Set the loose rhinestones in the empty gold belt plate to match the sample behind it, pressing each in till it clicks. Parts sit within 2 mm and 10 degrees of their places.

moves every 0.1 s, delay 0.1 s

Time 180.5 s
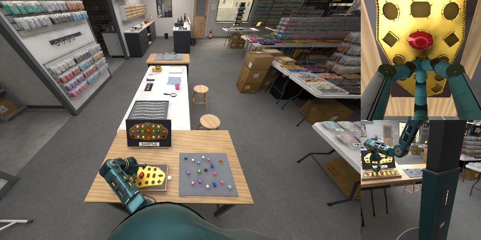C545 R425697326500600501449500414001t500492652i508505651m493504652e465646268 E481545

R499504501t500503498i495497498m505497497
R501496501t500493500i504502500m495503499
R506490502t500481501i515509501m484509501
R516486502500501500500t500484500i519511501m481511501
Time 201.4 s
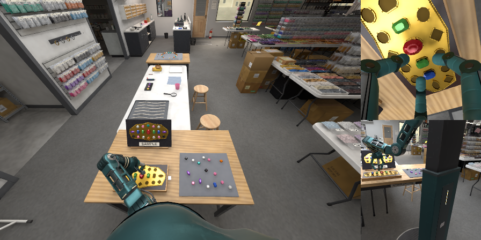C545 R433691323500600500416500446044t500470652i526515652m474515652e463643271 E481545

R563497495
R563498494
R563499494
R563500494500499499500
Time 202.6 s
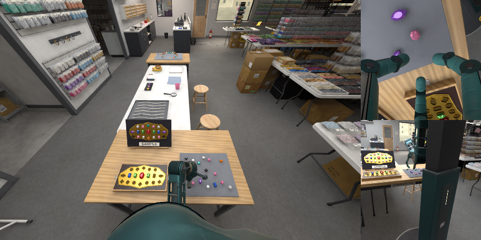C545 R515692316499600499419499441044t500470652i526515653m473515652e494654243 E481545

R563507495
R562509495500498499500
R560512495
R555514496
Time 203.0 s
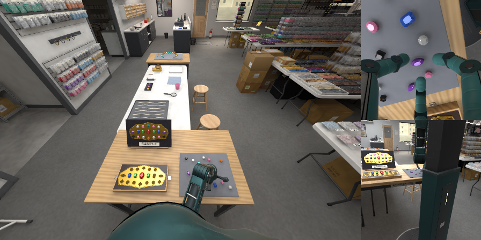C545 R537695313499600499421499439044t500470652i526515653m473515652e495654245 E481545

R541515498501499499500
R525515499
R510510500
hold
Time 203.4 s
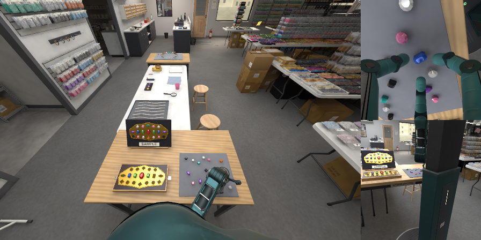C545 R552701312499600500421500438044t500470652i526515653m473515652e499654250 E481545

R500500500
R500500500
R500502500t500503500i497499500m502499500
R500510500t500508500i493496500m507496500
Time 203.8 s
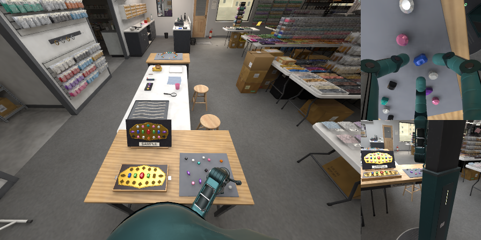C545 R553701312500600500421500438044t500470652i526515653m474515652e499654249 E481545

R499518500t500512500i489494500m510494500
R499516500t500512500i489494500m510494500
R500509500t500502499i497498499m502499499
Rt500505498i493496497m507496497
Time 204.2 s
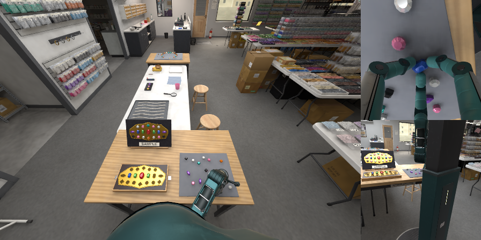C545 R552707312500600500422500438021t500482652i516509653m483510652e498654249 E481545

Rt500508496i489494494m511494494
Rt500510496i488493494m512493494
Ri490494495m510494495
R499498500
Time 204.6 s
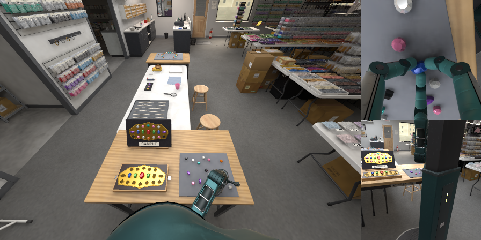C545 R552707312500600500421500438017t500483651i514508651m485509651e498654249 E481545

R496491500
R490482501
R474474503500501500500
R458472506499502500500
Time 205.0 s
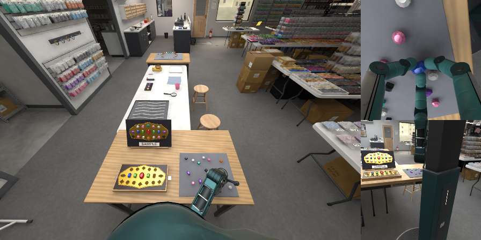C545 R549702312500600500421500438017t500483651i514508651m485509651e498654248 E481545

R445476507499503500500t500510496i490494495m511493495
R439481508500504500500
R436486507500504501500
R435490508500504501500i490494494m511493494
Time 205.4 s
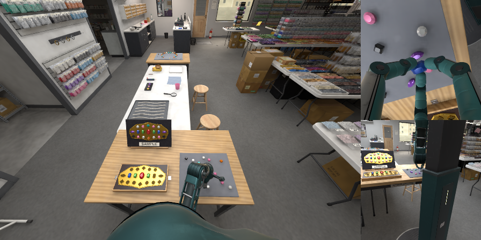C545 R523692315501600500418501443017t500483652i514508651m485509651e494654244 E481545

R435493508500504501500
R434495509500504501500
R434497509499504501500
R433498509499504501500
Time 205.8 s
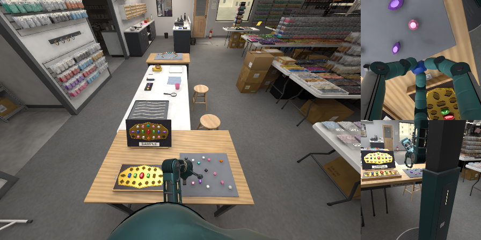C545 R500690318501600501415501447017t500483652i513508651m485509651e493654246 E481545

R433500508499503502500
R434502508500503502500
R437505508500504501500
R441507508499504501500
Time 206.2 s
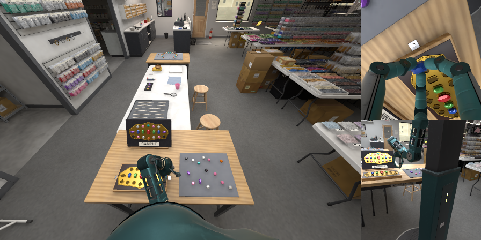C545 R469690322501600501412501452017t500483652i513508651m485509651e485652258 E481545

R455510506499502501500
R471511504500501501500
R487507501
hold
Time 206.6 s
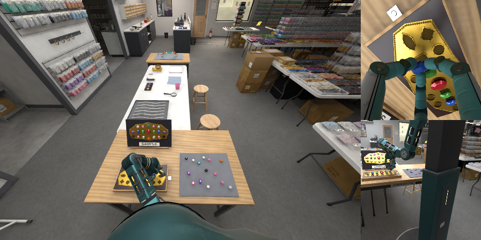C545 R456694324501600500411501454017t500483652i513508651m485509651e479650263 E481545

Rt500510495i491494495m511492494
Ri491494495m511492494
R500502500i491494495m511492494
R500510500500499500500i491494495m511492494
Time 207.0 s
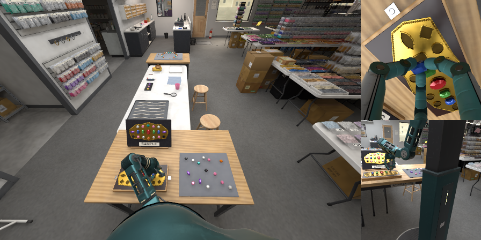C545 R456694324500600500411500454016t500484652i513508651m485509651e478650263 E481545

R500516499500498500500i491494495m511492494
R501515499500498500500i491494495m511492494
R501509499i491494495m511492494
Ri491494495m511492494
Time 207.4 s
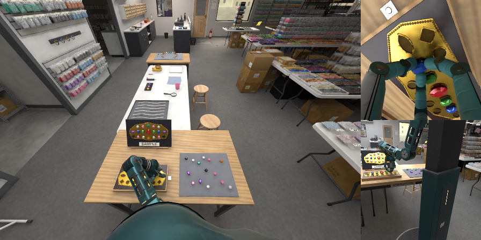C545 R456699323500600500412500452016t500484652i513508651m485509651e479650262 E481545

Ri491494495m511492494
Ri491493495m511492494
Ri491493495m510492494
R500501500t500508497i493495497m508494496
R500502500t500503499i498498499m503498499
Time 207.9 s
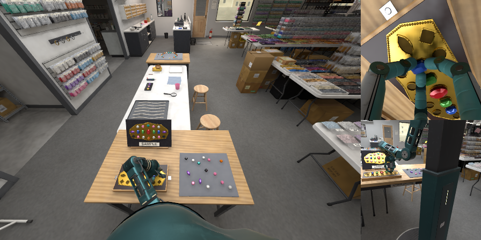C545 R456700323500600500412500452017t500483652i514508651m485509651e479651262 E481545

Rt500499500i501500500m499500500
R500503500m499501500
Rt500499499i501501499m498501500
Rt500498500i502501500m497502501
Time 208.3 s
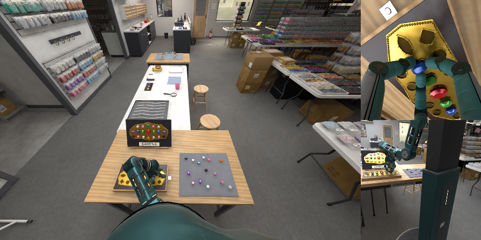C545 R456700324500600500412500452019t500481652i515509652m484509650e479651262 E481545

R500501500t500498500i502501500
R500500500m496502502
R500497500
R500489501
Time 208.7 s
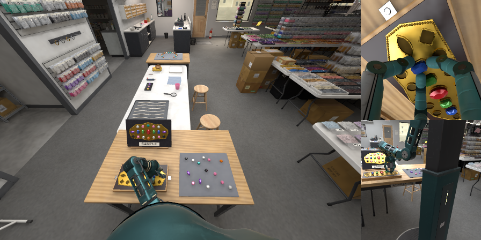C545 R456700323500600500412500452024t500479652i517510651m482510651e479651262 E481545

R500484501t500499500i501501500m500500501
R500488500
Rt500499500i502501501
Rt500499500m499500500
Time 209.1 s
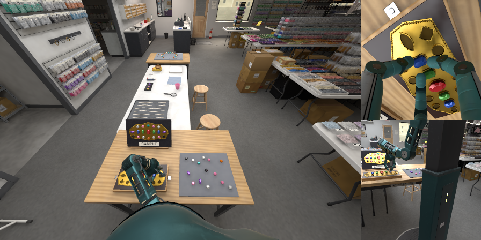C545 R456695323500600500412500452027t500478652i519511652m481511652e479650263 E481545

R500500500
Rt500502500i498499500m503498500
R500500501t500504500i496498500m504497500
R500501502
R500501502t500504500i496498500m505497500
R500501502t500504500i496498500m505497500
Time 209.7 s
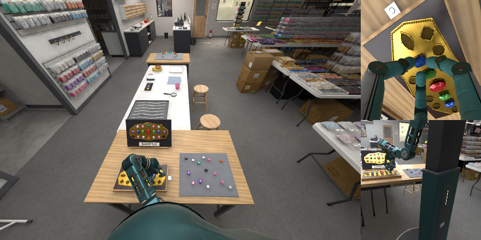C545 R456696324500600500412500452020t500482652i516509652m485509653e479650263 E481545

R500501502t500504500i496498500m505497500
R500502501t500504500i496498500m505497500
Rt500504501i496497500m505497500
R500502500t500504501i496497500m505497500
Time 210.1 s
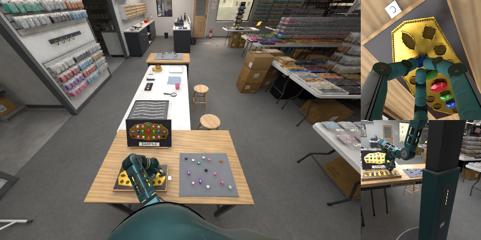C545 R456696324500600500412500452008t500487652i511507653m490506653e479650263 E481545

R500505500t500505500i495497500m505497500
R500508500t500506500i498499500m502499500
R500512500t500503499i498499499m503499498
R501514500t500505496i492495495m509495494
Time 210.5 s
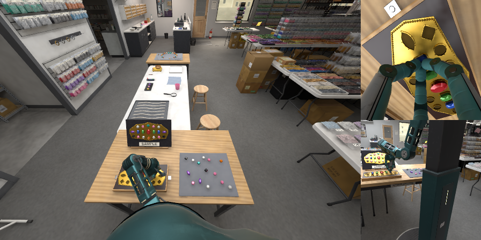C545 R456697325500600501412500452002t500492653i509505653m493504653e478650265 E481545

R501514500t500502497i494497497m506496496
Rt500502499
hold
hold
R501504500t500500499i496498499m504497498
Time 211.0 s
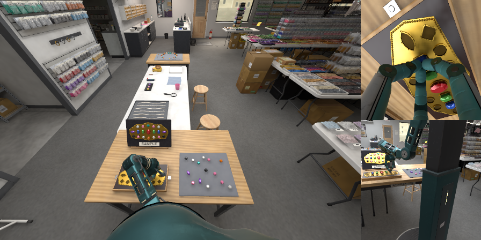C545 R455697325499600501412500452002t500493652i510506652m492504652e478650265 E481545

R502496500t500491500i504502500m495503500
R507489502t500485500i514508501m485508500
R515484502500499500500t500480501i517510501m482511501
R532485502500498500500
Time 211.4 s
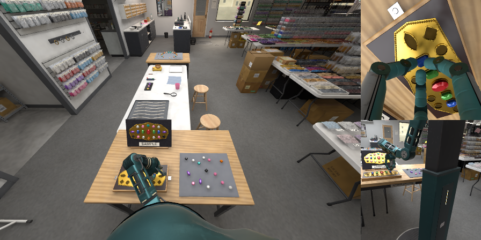C545 R459693324500600500413500452027t500478652i519511652m481511652e480650262 E481545

R549489504500497500500m493504500
R559494507500496500500
R562500508500495499500
R562505508500495499500
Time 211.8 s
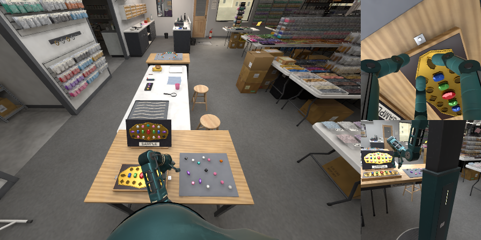C545 R481690327499600500415499447042t500470653i526515653m475515653e488652259 E481545

R561509507500496499500
R559514506501496499500
R553518505501496499500
R537521504
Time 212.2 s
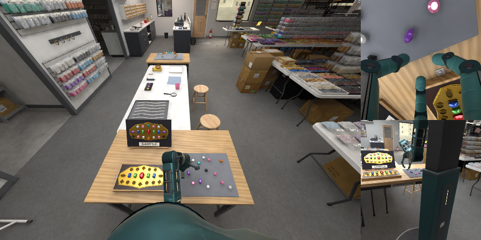C545 R503695330500600500418499442043t500470653i526515653m475515653e492653256 E481545

R521519503
R508512502500499500500
R502505500
R499501500
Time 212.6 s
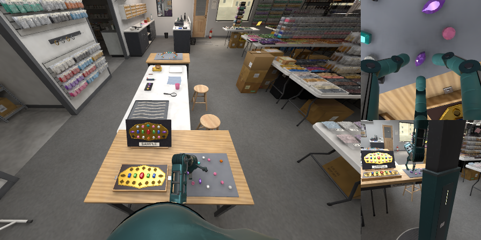C545 R511701330499600499419499441043t500470653i526515653m475515653e494653255 E481545

hold
R500501500t500503500i497498500m503499500
R500510500t500509500i492496500m507496500
R500518499t500513500i489494500m510494500
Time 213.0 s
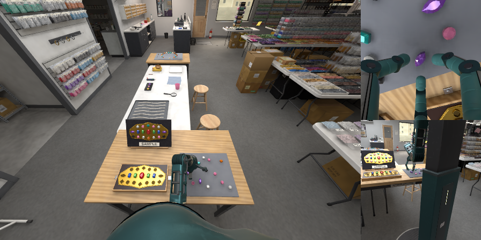C545 R511701331500600500420499441039t500472653i524514653m476514653e494653255 E481545

R499516499t500512500i490494500m510494500
R499509500501500499500t500504498i495497498m505497498
Rt500501500i498499500m502499500
R500502500t500505498i494497497m505497498
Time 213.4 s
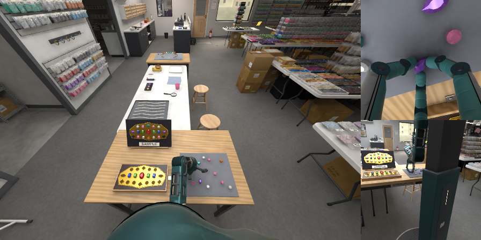C545 R511707330500600500419500441019t500482652i516509652m484509652e494653254 E481545

Rt500509497i490494495m510494496
Rt500512494i485491492m514492492
R500499500t500512495i486492493m513492493
R497492500500499500500
R491483499500498500500
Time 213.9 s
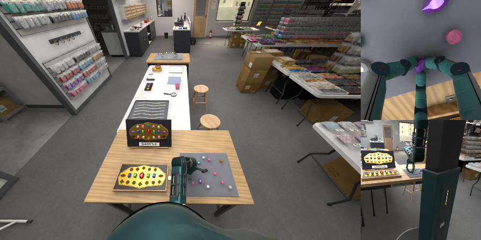C545 R511707330500600500419500441016t500484652i514508652m486508652e494653254 E481545

R475476498500494500500
R459473498500490500500
R447477497499487500500
R442482497499485501500
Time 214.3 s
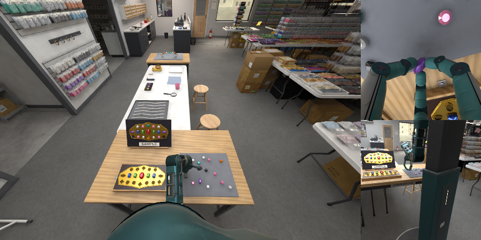C545 R501698330501600500425501434016t500484653i514508652m486508652e493653253 E481545

R439486497500484501500
R438489497500484501500
R437492497499484501500
R437494497499485501500
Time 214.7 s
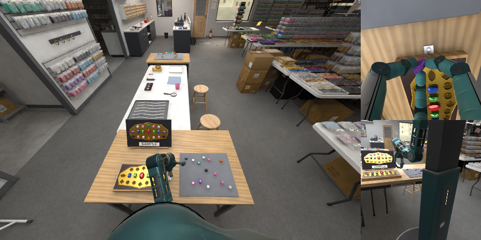C545 R474691328501600500443501418016t500484653i514508652m486508652e487653256 E481545

R437496496500485501500
R437497496500484501500t500512494i488491493m512492493
R437498497500484501500i488491493m512492493
R437499497499484501500i488491493m512492493
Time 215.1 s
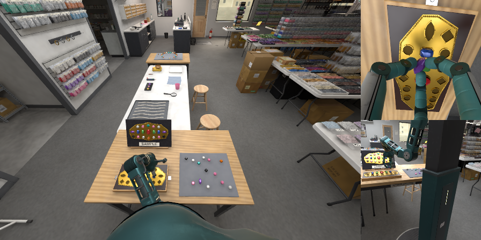C545 R448690327501600500463501407016t500484653i514508652m486508652e478651261 E481545

R437501496499484501500i488491493m512492493
R438502496500484501500i488491493m512492493
R441504496500485501500i488491493m511492493
R446506497500486501500i488491493m511492493
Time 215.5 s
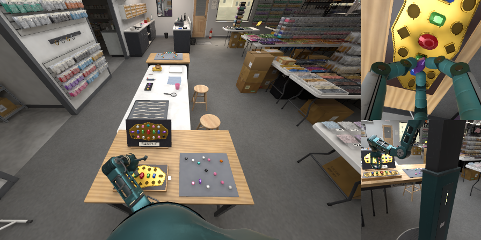C545 R425690325501600500483500402016t500484652i514508652m486508652e469647265 E481545

R459509498500490501500i488491493m511492494
R473510498500493501500i488491493m511492494
R488507499i488491493m511492494
R497502500i488491493m511492494
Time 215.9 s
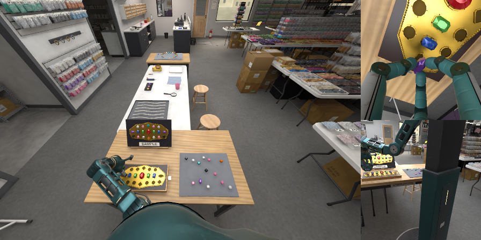C545 R407694324501600499498499400016t500484652i514508652m486508652e459642268 E481545

Ri488491493m511492494
Ri488491493m511492494
Ri488491493m511491494
Ri488490493m511491494
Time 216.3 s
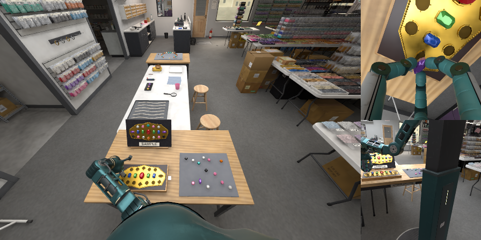C545 R406694324500600500499500400016t500484652i514508652m486508652e458642268 E481545

R500505500i489490493m511491494
R500513500i489490493m511491493
R500515500i489490493m511491493
R500511500i489490493m511491494
